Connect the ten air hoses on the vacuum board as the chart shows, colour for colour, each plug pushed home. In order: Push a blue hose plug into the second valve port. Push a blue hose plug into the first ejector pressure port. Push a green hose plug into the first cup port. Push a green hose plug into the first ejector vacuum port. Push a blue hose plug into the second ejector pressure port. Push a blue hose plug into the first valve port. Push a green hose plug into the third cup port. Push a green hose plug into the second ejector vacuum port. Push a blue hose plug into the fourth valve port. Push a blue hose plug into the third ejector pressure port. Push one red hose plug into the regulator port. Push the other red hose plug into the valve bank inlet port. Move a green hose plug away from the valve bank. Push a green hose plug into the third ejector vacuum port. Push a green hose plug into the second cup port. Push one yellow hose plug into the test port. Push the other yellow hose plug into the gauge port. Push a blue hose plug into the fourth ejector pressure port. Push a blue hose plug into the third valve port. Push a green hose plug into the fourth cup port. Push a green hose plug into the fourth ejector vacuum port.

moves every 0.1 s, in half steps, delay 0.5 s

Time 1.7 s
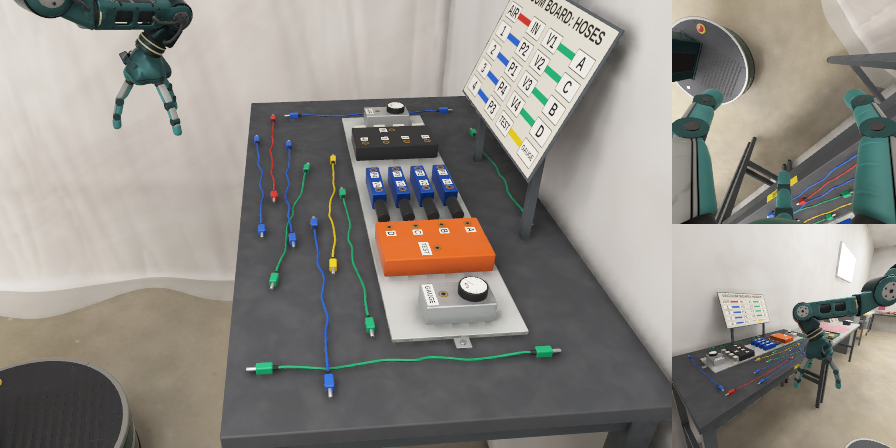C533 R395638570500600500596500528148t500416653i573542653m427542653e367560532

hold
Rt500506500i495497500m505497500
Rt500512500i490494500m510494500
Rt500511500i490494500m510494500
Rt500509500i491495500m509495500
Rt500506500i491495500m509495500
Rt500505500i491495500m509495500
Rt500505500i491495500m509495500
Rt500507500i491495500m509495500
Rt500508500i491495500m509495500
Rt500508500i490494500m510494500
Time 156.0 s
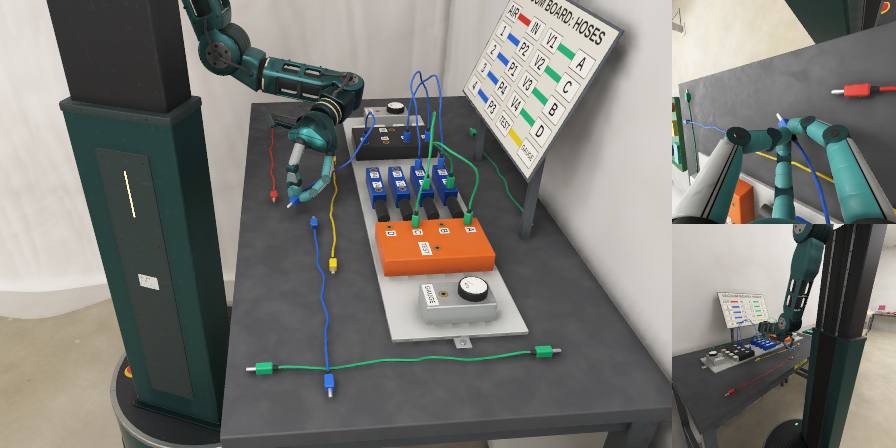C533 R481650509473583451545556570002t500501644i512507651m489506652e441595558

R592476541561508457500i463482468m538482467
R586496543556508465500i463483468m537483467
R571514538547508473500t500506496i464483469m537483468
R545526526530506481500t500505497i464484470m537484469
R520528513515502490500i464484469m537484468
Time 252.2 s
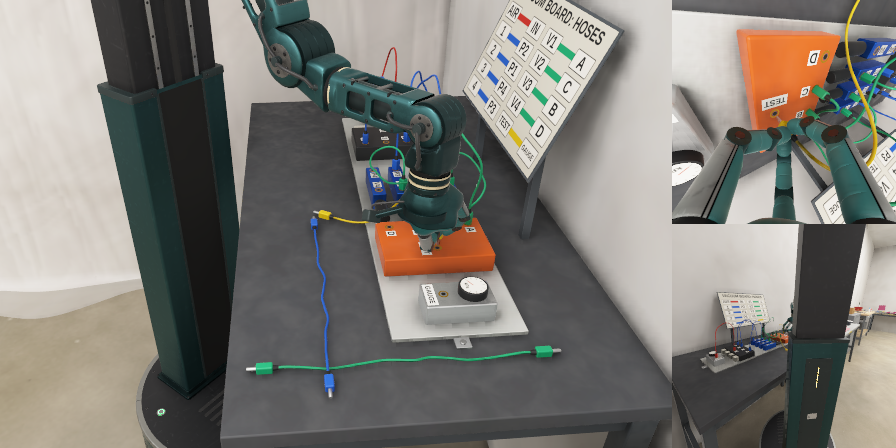C533 R540642460524580555534439572002t500500645i511507652m488507652e484575486

R501522506i468482473m532482474
R503522505
R501524506i467481472m533481472
R503526508t500511492
R503524508t500512492
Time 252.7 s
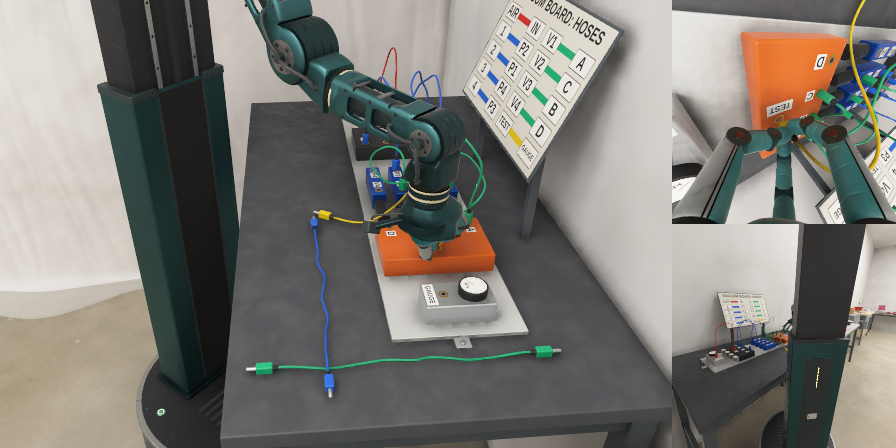C533 R540646460524578558533437571002t500501645i511507652m488507652e485573483

Ri466480471m534480471
Rt500512492i465480470m534480470
hold
hold
R502508503t500505497i481489488m519489488
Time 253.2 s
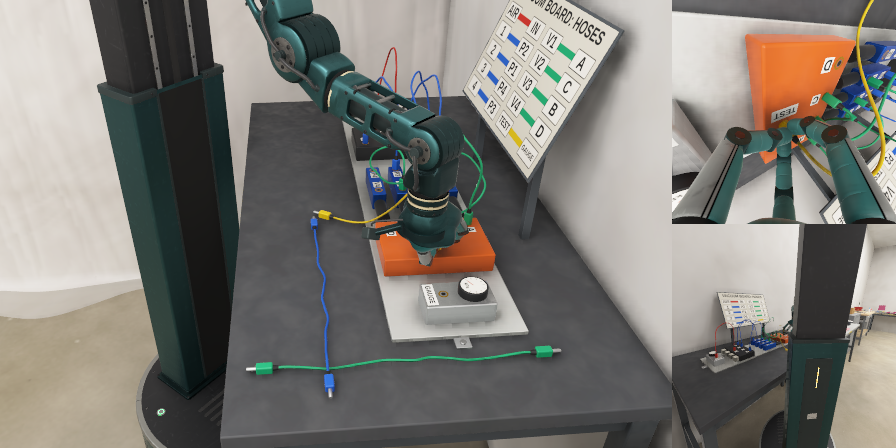C533 R540648460525578558533437571002t500502644i511507651m488507651e486572482

R500498500500500500500t500499500i499500500m501500500
R500498500i501500500m499500500
R500496500i499500500m501500500
R500492500t500499500i499499499m501500499
R499488498t500498500i500500499m500500499
R498480497t500490503i504502499m496503499
R496474493t500491504i502501499m497501499
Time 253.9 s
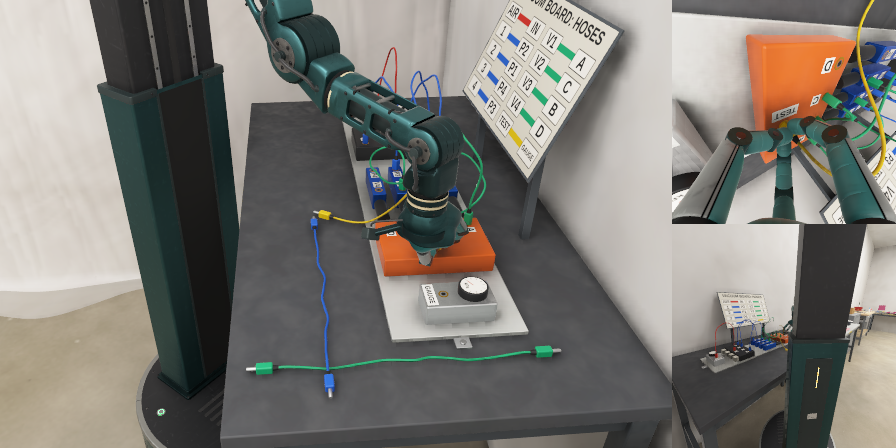C533 R540648460525578558532437571004t500502644i512507652m488507652e486573482

R488460489499500498500t500484506i506504500m493504500
R477448486496498498500t500484505i506503501m494503501
R454444494488496496500t500486504
R432446505482494495500
R419456537478492495500t500496501
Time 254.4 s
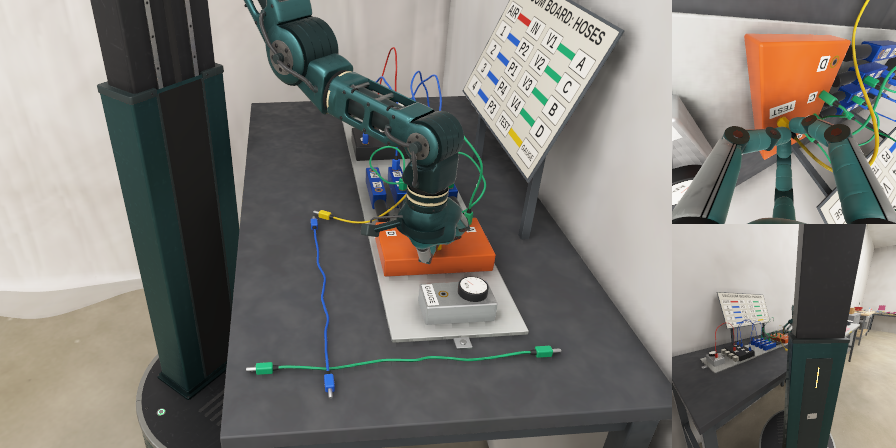C533 R540645459525578558532437571006t500499644i514508652m486508651e485573483

R415470568475488497500t500498501
R422484594476484499500
R435492611477482500500
R455500623477478500500t500499500
R469506628477474498500
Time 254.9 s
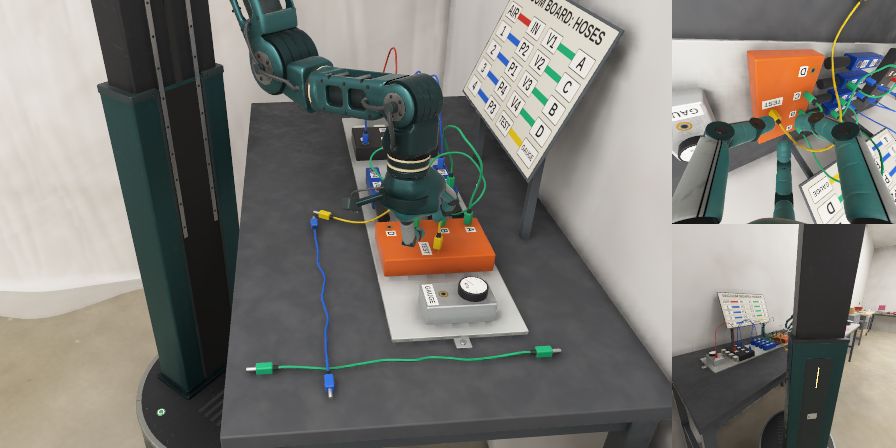C533 R531633457526582551529443577031t500478651i521512652m479512652e475580489

R480510630479470497500
R487512629481468496500
R486512620483468492500
R482512606488470489500
R478510585494474487500
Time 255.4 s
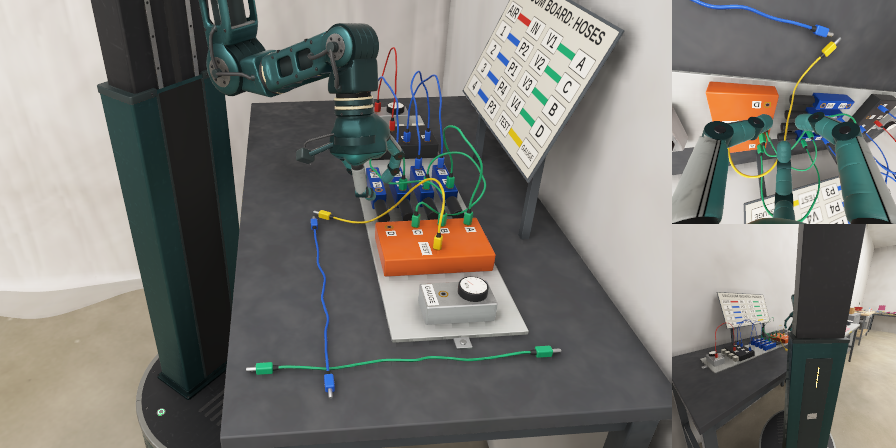C533 R512628481522592534516462591032t500476652i521512652m479512652e452589515

R478508563497478488500
R486506537500486493500
R495504515502494496500
hold
hold
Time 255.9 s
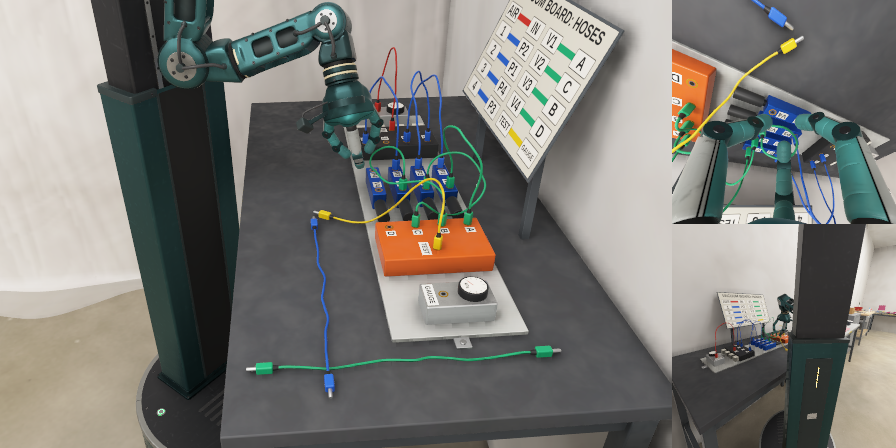C533 R507631513519596522488480597033t500475652i521512652m479512652e430587517

R500500500
B499500497
B495500489
B490500478
B486500466
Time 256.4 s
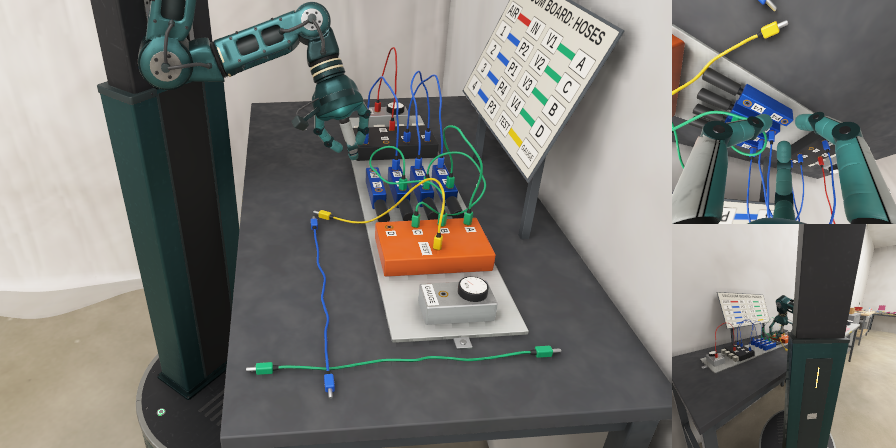C533 R504632522523595523477482596033t500475652i521512652m479512652e424585511

B481501455
B477501446
B473501438
R498500501 B471502432
B468502425
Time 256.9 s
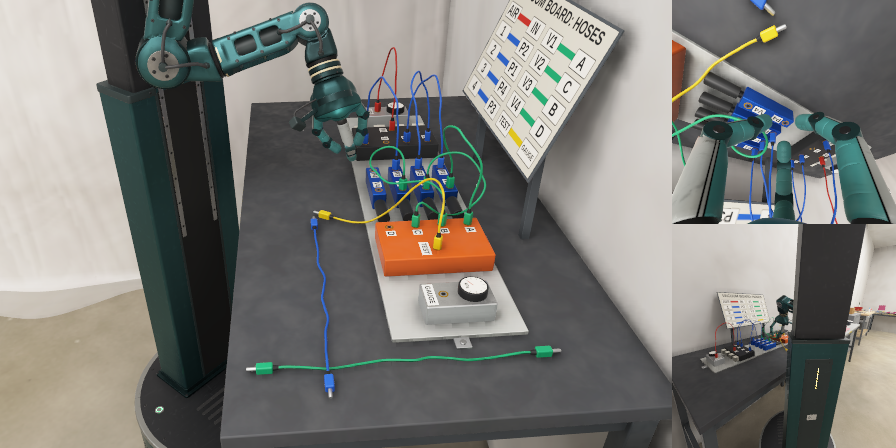C533 R503632521523595523480482596033t500475652i521512652m479512652e421585513

R500500500 B467502422
B465503420
B465503418
B466503421
B467503424
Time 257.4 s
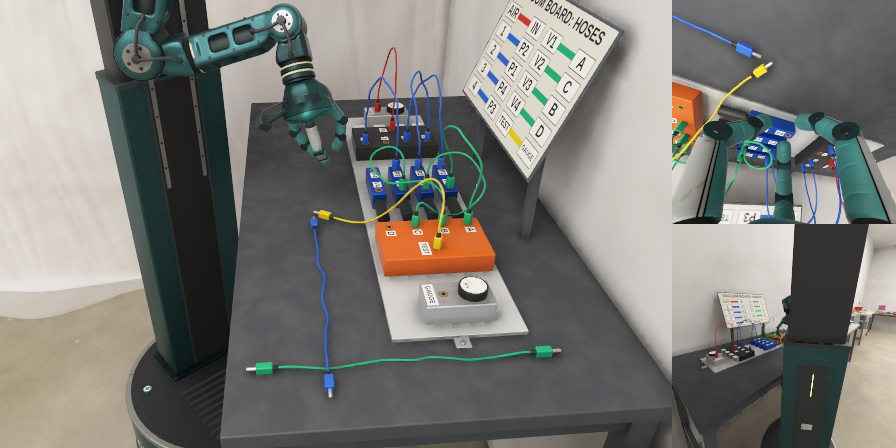C533 R490632516528595518500482598033t500475652i521512652m479512652e409585524

B468502428
B471502434
B474502440
B477502448
B482501459
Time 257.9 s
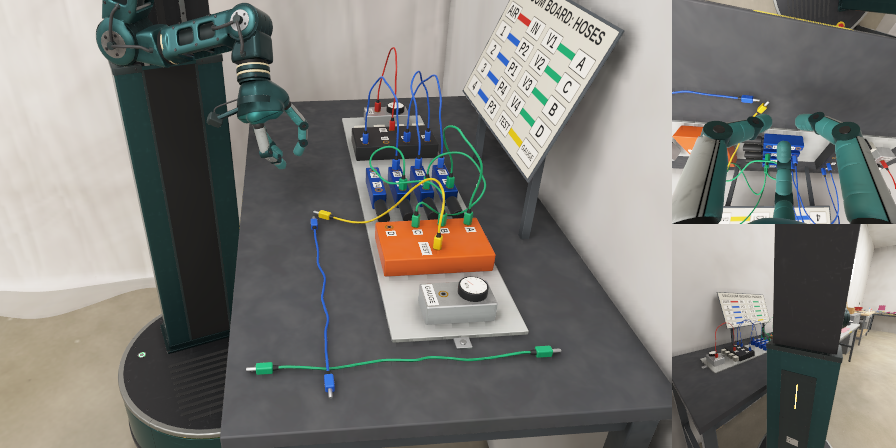C533 R471632513532594509528482594033t500475652i521512652m479512652e396585545

B487501470
B491501479
B495501489
R502500499
hold
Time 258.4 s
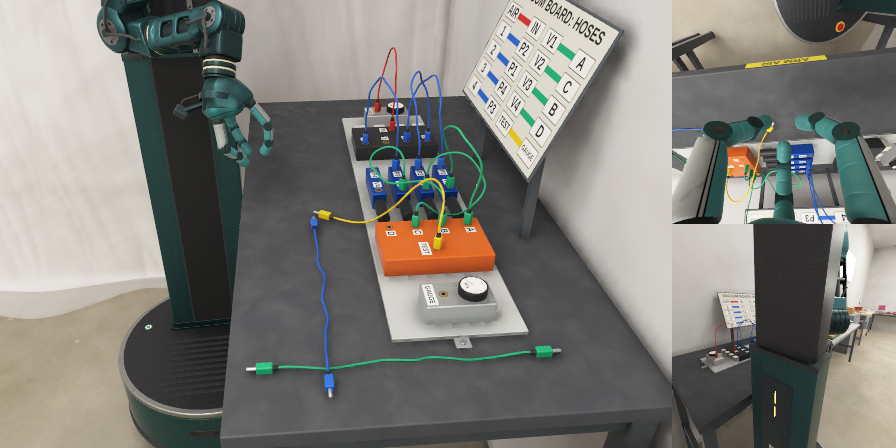C533 R455632515533595501550482585033t500475652i521512652m479512652e390585564

hold
R500500500
hold
hold
R510484496501500502500 B500500500
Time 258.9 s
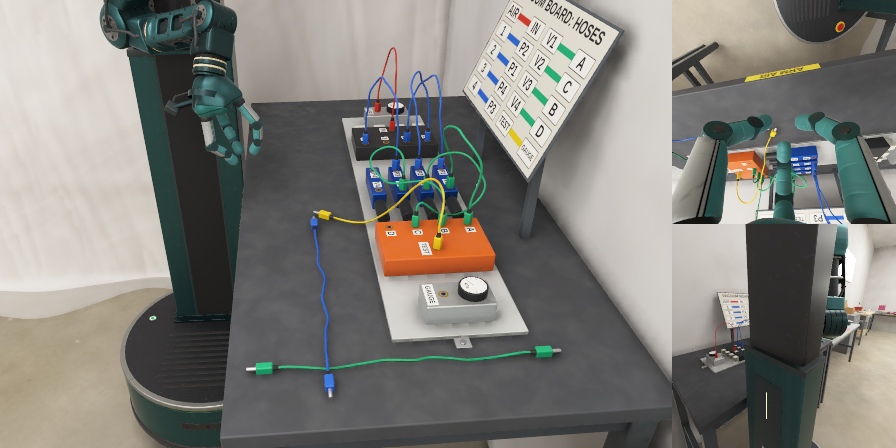C533 R451632516533595499556482581033t500475652i521512652m479512652e390585569

R524474490500498504500
R549492481500494512500
R575520476501492516500
R598536472501492521500
R608542470500490523500
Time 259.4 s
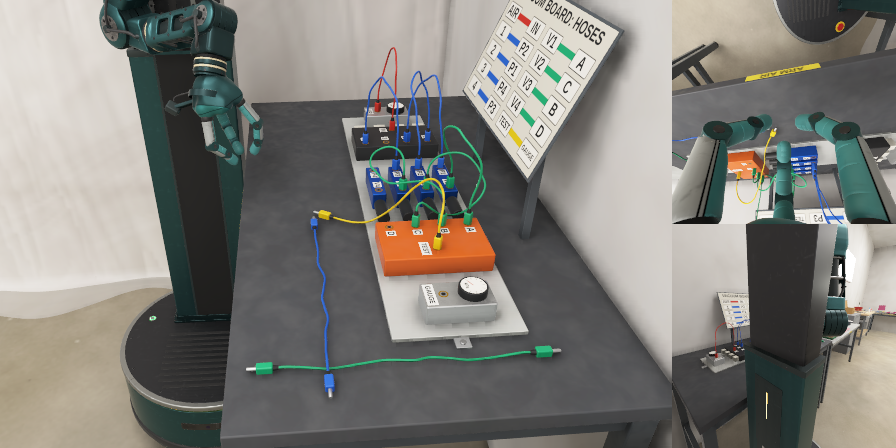C533 R452632516533595499555482581033t500475652i521512652m479512652e390585569

R611542470499488524500
R604544475497490525500
R585548482497492521500
R564550488498494515500
R532542494500496507500
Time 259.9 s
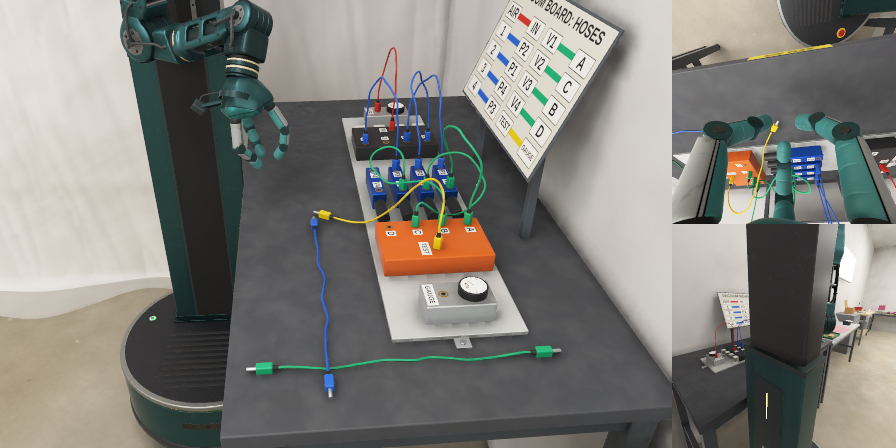C533 R466633511522598500553488584033t500475652i521512652m479512652e406589556

R511532498
R500522500500500500500
R498514501
hold
R500504500
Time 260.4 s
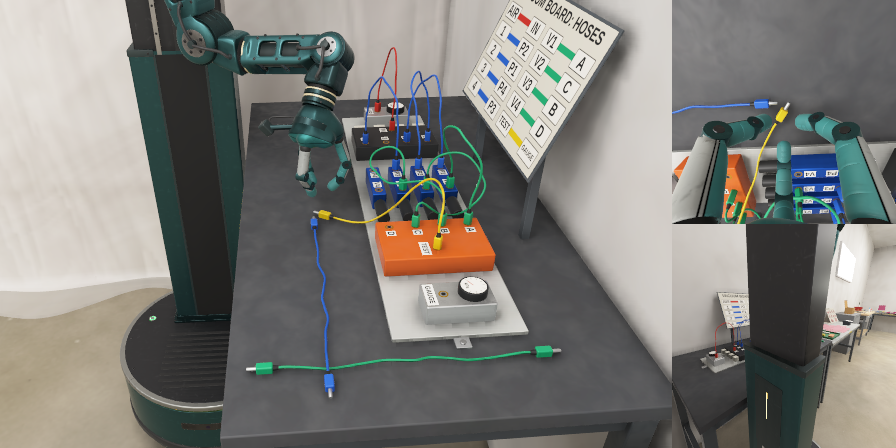C533 R491646505501600500547500588033t500475652i521512652m479512652e436585544

hold
hold
hold
R501516502
R501534502
